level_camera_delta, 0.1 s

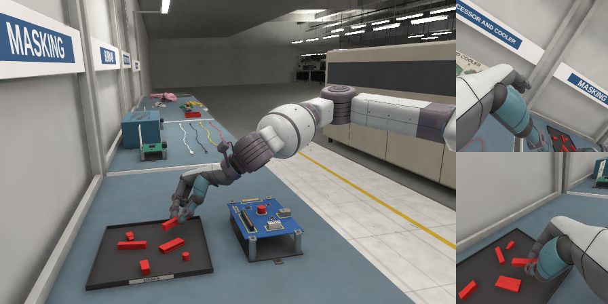R -139 378 791, -46 77 -44, -69 0 72, 0, tips 21 43 153, 24 72 155, 8 54 86. L 247 77 249, -59 34 73, 81 26 53, 119, tips 21 13 152, 30 -130 154, 6 -130 154. Base. Camera 434, -1 26 97, 100 3 0

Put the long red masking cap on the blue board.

R528482494499481501500t501507498i501494499m501500496 L500500500500500500500 B500500500
